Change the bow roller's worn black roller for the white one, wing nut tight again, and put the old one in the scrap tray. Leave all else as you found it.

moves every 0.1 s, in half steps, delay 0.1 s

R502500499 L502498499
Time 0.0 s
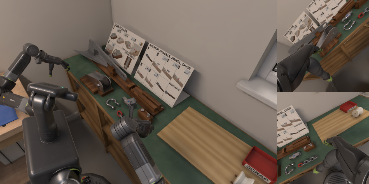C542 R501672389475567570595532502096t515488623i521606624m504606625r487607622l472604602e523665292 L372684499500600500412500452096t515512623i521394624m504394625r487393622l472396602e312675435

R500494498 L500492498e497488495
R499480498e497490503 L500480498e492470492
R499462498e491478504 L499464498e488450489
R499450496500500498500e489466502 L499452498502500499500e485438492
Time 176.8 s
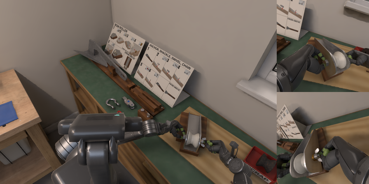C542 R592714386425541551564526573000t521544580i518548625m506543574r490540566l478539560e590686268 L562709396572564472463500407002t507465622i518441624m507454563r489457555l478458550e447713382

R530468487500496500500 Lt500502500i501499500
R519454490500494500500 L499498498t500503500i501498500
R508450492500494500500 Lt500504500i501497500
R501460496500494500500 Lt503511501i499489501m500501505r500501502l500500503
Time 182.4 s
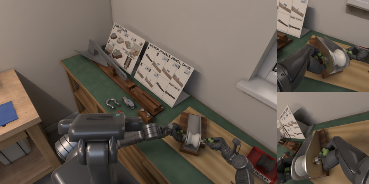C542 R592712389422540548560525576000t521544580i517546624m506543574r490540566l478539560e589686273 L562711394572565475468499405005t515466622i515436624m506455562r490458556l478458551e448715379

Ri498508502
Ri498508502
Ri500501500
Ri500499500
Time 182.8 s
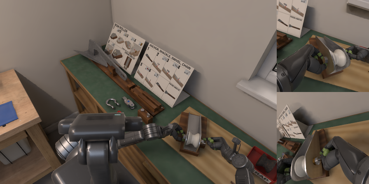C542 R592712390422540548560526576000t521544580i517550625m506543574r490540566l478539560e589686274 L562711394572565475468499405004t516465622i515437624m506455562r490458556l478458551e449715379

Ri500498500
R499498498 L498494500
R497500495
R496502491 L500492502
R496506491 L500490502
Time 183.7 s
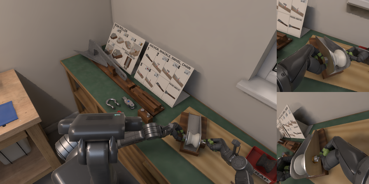C542 R591713388422540548560525576000t521544580i517548625m506543574r490540566l478539560e589687272 L563711394571566475468498405005t515467623i515438624m506455562r490458556l478458551e449714379

hold
hold
Lt505473489
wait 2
R495510488 L501486504
R492514482 L501486506
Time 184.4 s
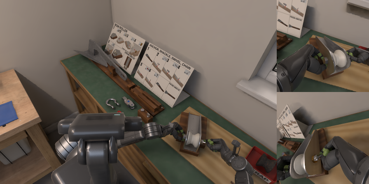C542 R591713388422540549560525576000t521544580i517549625m506543574r490540566l478539560e589687271 L563710394571566475468498405006t514468623i515439624m506455562r490457556l478458551e449714379

R491516477
R491518477
R492516482 Lt505471488i504523490
Ri501495498
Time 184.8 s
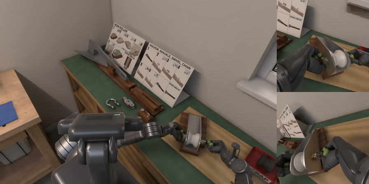C542 R590714386422540549560525576000t521544580i517552626m506543574r490540566l478539560e589688269 L563711395571566475468498405006t515468624i517440625m506455562r490457556l478458551e449714379

R495514488 Lt503473489i503525489
Ri501494498
Ri500498499 Lt504491497i498516492
Lt506494499i500513494
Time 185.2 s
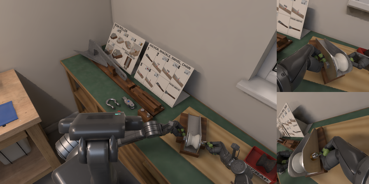C542 R590716385422540548560526576000t521544580i518548624m506543574r490540566l478539560e589688268 L563709396572565475468499405000t510450617i518450621m506455562r490457556l478458551e450714380

R496502491 Lt505515507i497490503m500501512r500503510l501503509
R495500486 L499502498t507507504i499498501m500501510r500502508l501503507
R492498482 Lt507501501i499504498m500500504r500501503l501501503
R493496480i499499499 L501500496m500500497r500500497l501499498
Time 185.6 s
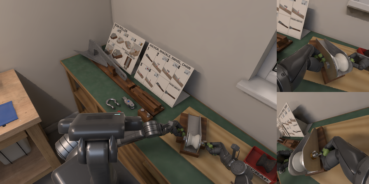C542 R590715384422540548560526576000t521544580i517549625m506543574r490540566l478539560e589688267 L563709396572565475468499405000t509452619i517447623m507456571r490460563l479461557e449714380

Lt506512505i498493502m500500503r500500502l500500502
R501498502500500500500 L499498498t506510505i498494502
Ri500495498 Lt506505503i499500500m500500502r500500502l500500502
Lt506498500i501508497m500500497r500500497l500500497
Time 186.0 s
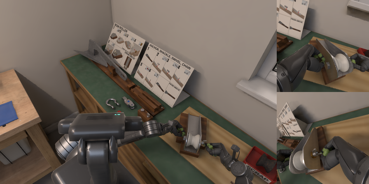C542 R590715384422541548560526576000t521544580i517547624m506543574r490540566l478539560e589688267 L563709397572565476468499405000t510455621i516443624m507456573r490460565l479461559e449714381

R499496496 L502498492i502509497r500500497l501500497
Lt506497500i501507498m500500497r500500497l501499498
R505496495i500500499 L495488495t506499500i501505498
R518498494 L482472500t505506502i499498500m500500501r500500501l500500501
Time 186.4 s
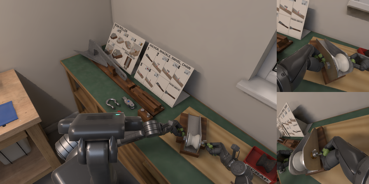C542 R590715384422540548560526576000t521544580i517548624m506543574r490540566l478539560e589688267 L562708397572565475468499405000t510454621i517446624m507456569r490460561l479460556e449713381

R531492489i499501500 L474460504502502500500t505514503i499492501m500501503r499499503l500501503
R537484482 L477460511505506503500t503520503i498484502m500500505r499500504
R529474480500498500500i499502500 L488460516511514505500t501511502i499491502m500500502r500500502l500500502
R513466481i500502501 L498464518517522508500t500510501i499491501m500500502r500500502l500500502
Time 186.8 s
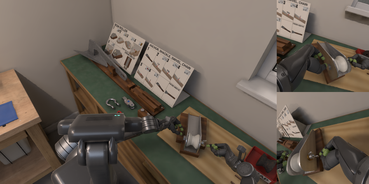C542 R597713381422540548560526576000t521544580i518546624m506543574r490540566l478539560e590687266 L559700398570567475464503407012t515472624i515434625m507457574r490460565l479461559e448710386

R500458482500498500500 L506468518520528511500t500503500i500497500l500500501
R496456481500496500500i500502501 L510468519522530512500t500508500i500492500r500500501
R497466485 L510466519522530510500t500502500i500498500
R498482491 L512466517522530510500t500507500i500494500
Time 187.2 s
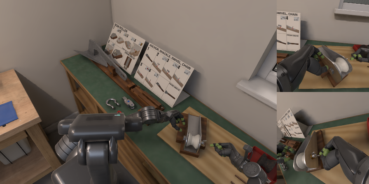C542 R597705377421540546559526577000t521544580i518548625m506543574r490540566l478539560e592684263 L560694402559576473445512417021t515478624i515428626m507457574r490460566l479461560e450701397

R497494497 L512466517522530512500t500503500i499497500
L512466517522530512500t500506500i499494500
L512468517522530510500t500503500i500497500
L513470515522530510500t500505500i500495500
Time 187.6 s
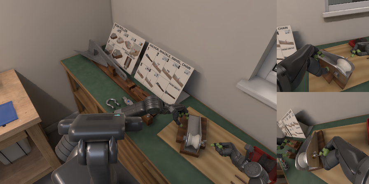C542 R597705377421540546558526577000t521544580i518548625m506543574r490540566l478539560e592684262 L563688406547585474428519434028t515483624i515423626m507457574r490460566l479461560e454692405

L513470515522530510500
L515472516522530510500t500505500i500495500
L518476519522530512500
L520480517522528512500t500505500i500496500
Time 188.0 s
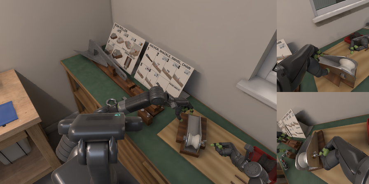C542 R596705377421540546558526577000t521544580i518548625m506543574r490540566l478539560e592684262 L566683410535592479414522454036t514488624i515418626m507457574r490460566l479461560e459683410

L522484520522528510500i500497500
L524486520522530510500t500505500i500495500
L528490521522530512500
L532494522522530512500t500506500i500495500
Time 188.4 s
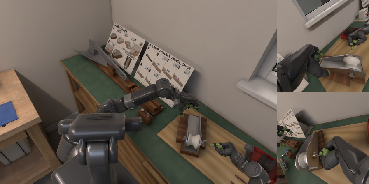C542 R596705377421540546558526577000t521544580i518548625m506543574r490540566l478539560e592684262 L571681414524596488405520476043t514493624i515413626m507457574r490460566l479461560e466675412

L533500525522530510500i500496500
L533502525522530510500t500506500i500495500
L533504525522530510500t500505500i500496500
L533504525524530512500t500506500i500495500
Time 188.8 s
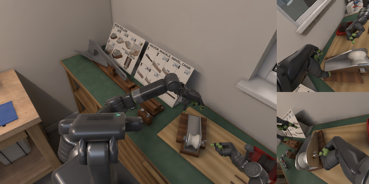C542 R597705377421540546558526577000t521544580i518548625m506543574r490540566l478539560e592684262 L578682420515599499401515500052t514499624i515407626m507457574r490460566l479461560e476668411

L533506525524528512500t500505500i500495500
L534504523522528510500t500505500i500495500
L532504522520528509500t501505500i501495500
L528502521518524509500
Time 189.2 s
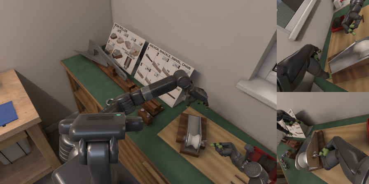C542 R597705377421540546558526577000t521544580i518548625m506543574r490540566l478539560e592684262 L585683426508599512403505522063t515506624i515400625m507457574r490460566l479461560e487661408

L517502514515518506500
L507500506i500499500
hold
hold
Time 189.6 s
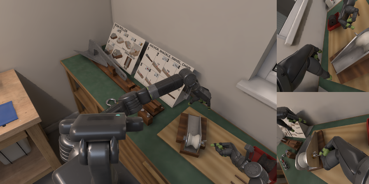C542 R597705377421540546558526577000t521544580i518548625m506543574r490540566l478539560e592684262 L588684428506598518405500530065t515508624i515399625m507457574r490460566l479461560e492657406

hold
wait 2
L496498501
R498496501
hold
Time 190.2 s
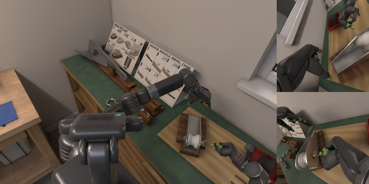C542 R597705377421540546558526577000t521544580i518548625m506543574r490540566l478539560e592684262 L587684428506598518405500530065t515508624i515399625m507457574r490460566l479461560e491657406

hold
hold
Li500499500
Lt500501500i501498500m499499512r500500503l500501501
Lt500503499i503497499m498489532r499499525l502503513
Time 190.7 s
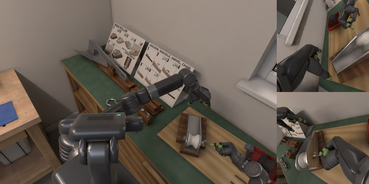C542 R597705377421540546558526577000t521544580i518548625m506543574r490540566l478539560e592684262 L587684428506598518405501530066t515508624i516398625m506457577r490460566l479461560e491657406

Lt500503499i505497499m497460547r497474550l499491538
Lt500503499i504497499m498441537r495448551l494460547
Li503498500m499449518r498437529l491434528
Lm500476502r500464508
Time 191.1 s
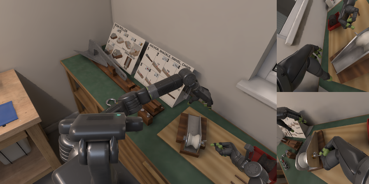C542 R597705377421540546558526577000t521544580i518548625m506543574r490540566l478539560e592684262 L587684428506598518405500530096t515512623i521394624m504403626r486414624l473425610e491657406

Lm500490499r502483498l499472493
Lr501492498l500491496
R498498500
R496498499 L496500499t500499500i500501500m501500500r500497499
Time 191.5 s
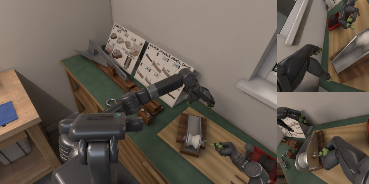C542 R597705377421540546558526577000t521544580i518548625m506543574r490540566l478539560e592684262 L587684428506598518405501530096t515512623i521394624m503394625r488394622l472396603e491657406

R489496502 L496520501
R483496504 L495544503t500498501i500502501m500503500r500502500l501501501
R478496505 L493570504
R476498505 L493584504500500502500t500498501i500502501m500503500r500503500l500502501
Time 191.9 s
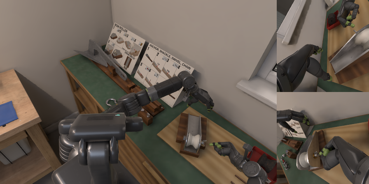C542 R594705378421540546558526577000t521544580i518548625m506543574r490540566l478539560e592684262 L587692428506598518405500530096t515510624i521396625m504396625r488395621l472397603e490662406

R478496505 L493578504r500502500e493530494
R480498505 L496560501
R480496505 L496546501
R480498505 L496538499l500498499
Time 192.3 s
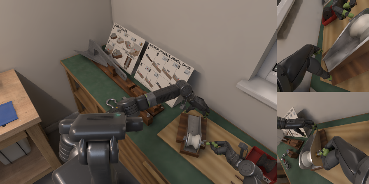C542 R590705379421540546558526577000t521544580i518548625m506543574r490540566l478539560e592684262 L586706429505598518405500530096t515509624i521397625m504397625r488397621l472400605e489667404

R487498503 L498534500
L498534500
L498534500
L496532499
